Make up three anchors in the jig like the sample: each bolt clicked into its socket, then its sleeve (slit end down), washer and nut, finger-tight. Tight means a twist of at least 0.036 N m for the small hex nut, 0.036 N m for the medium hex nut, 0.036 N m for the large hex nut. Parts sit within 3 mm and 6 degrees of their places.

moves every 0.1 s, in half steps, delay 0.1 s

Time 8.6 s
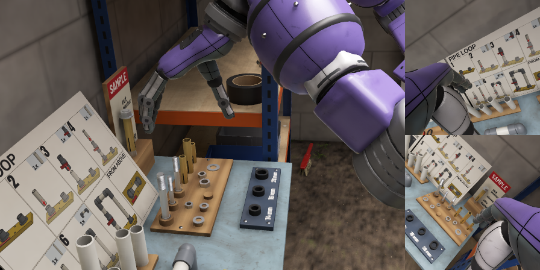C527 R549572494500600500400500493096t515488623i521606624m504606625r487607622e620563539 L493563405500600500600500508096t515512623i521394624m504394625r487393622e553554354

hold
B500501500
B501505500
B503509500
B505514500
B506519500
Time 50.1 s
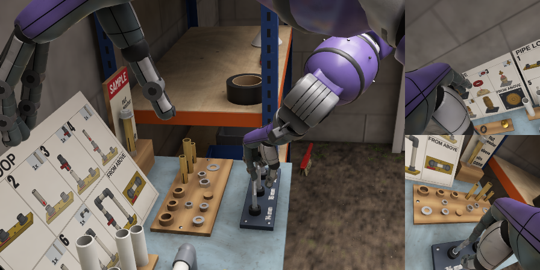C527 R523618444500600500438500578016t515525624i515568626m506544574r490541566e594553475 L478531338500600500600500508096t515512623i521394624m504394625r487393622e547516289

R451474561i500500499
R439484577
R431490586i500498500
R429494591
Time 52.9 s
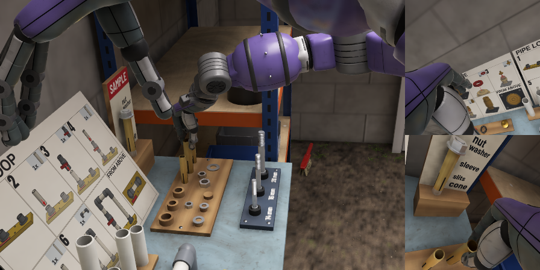C527 R484621495500600500437500578008t515529625i515561626m506544574r490541566e574561467 L477531338500600500600500508096t515512623i521394624m504394625r487393622e547515289

Rt501510497i502488496m500500497r500500497
Rt501511497m500500497
Rt501511497m500500497r500500497
R500496500m500500497r500500497
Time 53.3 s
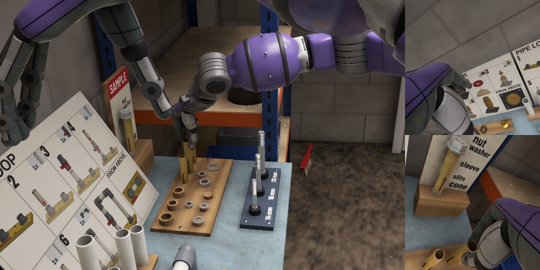C527 R484622495500600500437500578007t515530624i516559625m506544571r490541563e574561467 L477531338500600500600500508096t515512623i521394624m504394625r487393622e547515289

R500480500m500500497
R502460499m500500497r500500497
R510450497
R522448495m500500497r500501497
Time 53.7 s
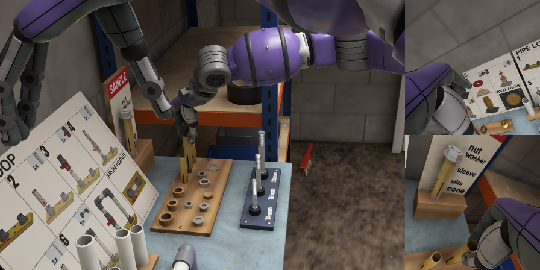C527 R484616495500600500437500578007t515530624i516559625m506544568r490541559e574559468 L477531338500600500600500508096t515512623i521394624m504394625r487393622e547515289

R544442489
R567440486
R583440482m500500497r500501498
R587444480
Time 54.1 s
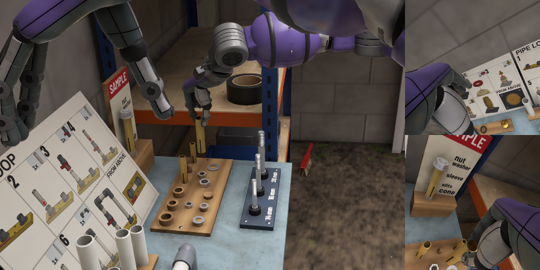C527 R494605492500600501438499578007t515530624i516559625m506544565r490542557e584554472 L477531338500600500600500508096t515512623i521394624m504394625r487393622e547515289

R589448479
R590452478
R590456478e583478505
R589460479
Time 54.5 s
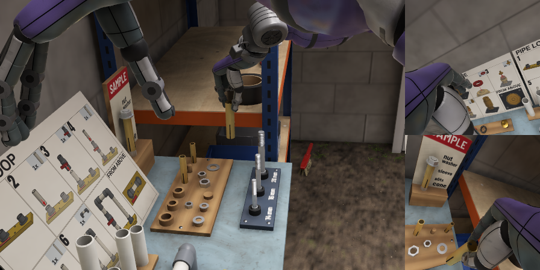C527 R513594488499600501438499578007t515530624i516559625m507545563r490543556e602548476 L477531338500600500600500508096t515512623i521394624m504394625r487393622e547515289

R575474482
R554488486
R527498492
hold
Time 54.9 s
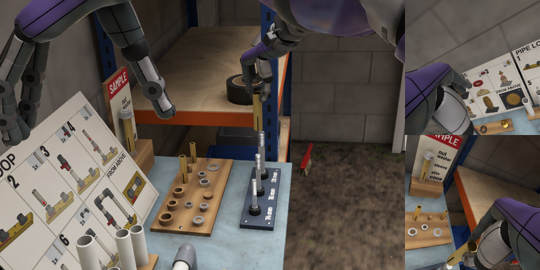C527 R527589484500600501437499578007t515530624i516559625m507545563r490543556e617545475 L478531338500600500600500508096t515512623i521394624m504394625r487393622e547515289

hold
R500500500
hold
R504500498
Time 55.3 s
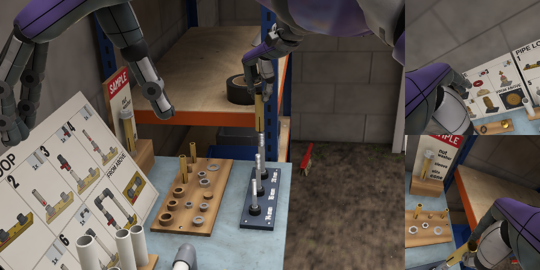C527 R527590484500600500437500578007t515530624i516559625m507545563r490543556e618544475 L477531338500600500600500508096t515512623i521394624m504394625r487393622e547515289

R504504498t502511497m500501500r500501500
R504506498
R502508499
R500510500
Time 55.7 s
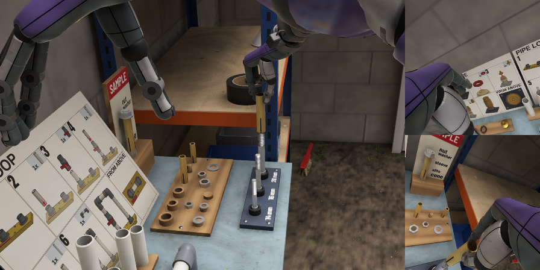C527 R528590484500600500437500578007t515530624i516559625m507545563r490543555e618544475 L477531338500600500600500508096t515512623i521394624m504394625r487393622e547515289

R500512500
hold
hold
hold
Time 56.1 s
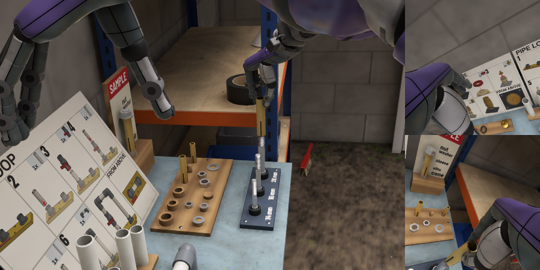C527 R528592484500600500437500578007t515530624i516559625m507545563r490543556e619544475 L477531338500600500600500508096t515512623i521394624m504394625r487393622e547515289

hold
R500522500
R500546500
R500562500
R500564500
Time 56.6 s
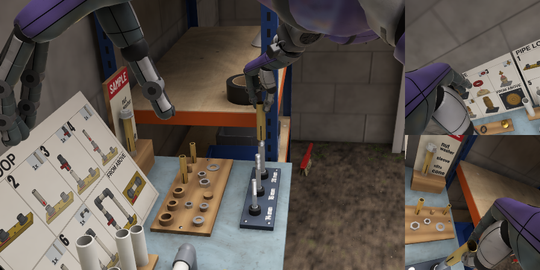C527 R528597484500600500437500578007t515530624i516559625m507545563r490543556e618544475 L477531338500600500600500508096t515512623i521394624m504394625r487393622e547515289

R500566500e492510502
R500566500
R498558501
R500548500
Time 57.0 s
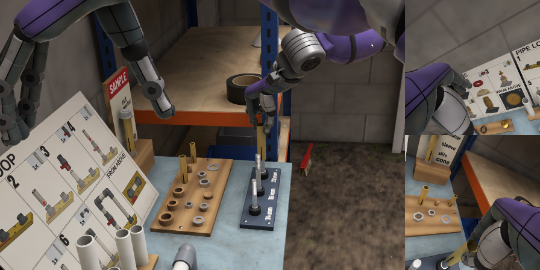C527 R527610484500600500437500578007t515530624i516559625m507545563r490543556e616545475 L478531338500600500600500508096t515512623i521394624m504394625r487393622e547515289

R500526500
R500510500
hold
hold
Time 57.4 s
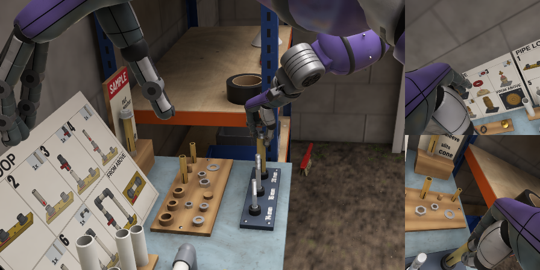C527 R527617484500600500437500578007t515530624i516559625m507545563r490543556e615546476 L478531338500600500600500508096t515512623i521394624m504394625r487393622e547515289

Rt501508498i501492498
R500498500t500503499i500497499
Rt500499500i500501500
R500498500t500499500
Rt500498500i500502500
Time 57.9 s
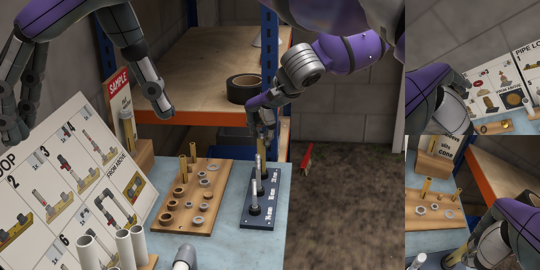C527 R527617484500600500437500578009t515529624i516560625m507545563r490543556e615545476 L477531338500600500600500508096t515512623i521394624m504394625r487393622e547515289

Rt500498500i500502500
Rt500494500i499507500m500499502r500499502
Rt500495500i499508500m500501504r500499505
Rt500497500m500500505r500499505
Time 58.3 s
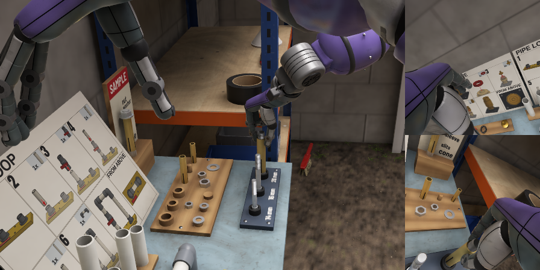C527 R527617484500600500437500578013t515526624i515564625m507545563r490543556e615545475 L477531338500600500600500508096t515512623i521394624m504394625r487393622e547515289

Ri500503500m500497505r500499505
R500496500t500501500i501500500m500498506r500499505
R500480500i500499500m500500504r500499504
R500462500m500501503r500499503
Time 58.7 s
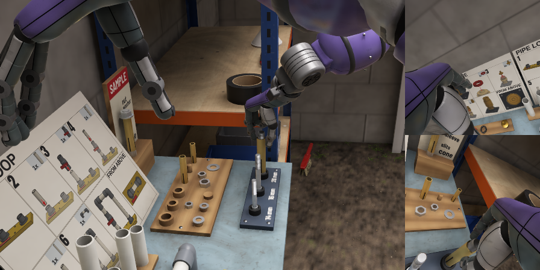C527 R527616484500600500437500578018t515523624i515570625m507543570r490541563e615545475 L477531338500600500600500508096t515512623i521394624m504394625r487393622e547515289

R496454500t500501500m500500502
R487460498
R461476499m499500502
R431492499
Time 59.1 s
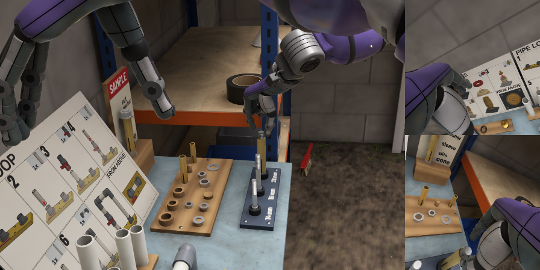C527 R527608484500600500438500578017t515524624i515570625m507543573r490540566e616545475 L478531338500600500600500508096t515512623i521394624m504394625r487393622e547515289

R408510498m500500501
R401518497
R396524498
R396528498
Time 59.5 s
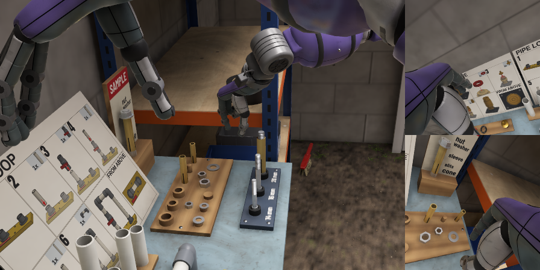C527 R510609484500600499437501578017t515524624i515570625m506543574r490540566e600550476 L477531338500600500600500508096t515512623i521394624m504394625r487393622e547515289

R396532498
R402530497
R421524498e424520469
R442518498
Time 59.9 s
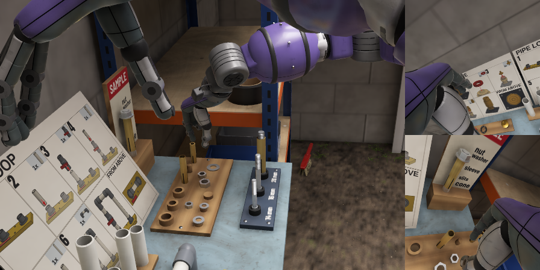C527 R489615483501600499437501578017t515524624i515569625m507543574r490540566e580557470 L477531338500600500600500508096t515512623i521394624m504394625r487393622e547515289

R469508501
hold
hold
hold
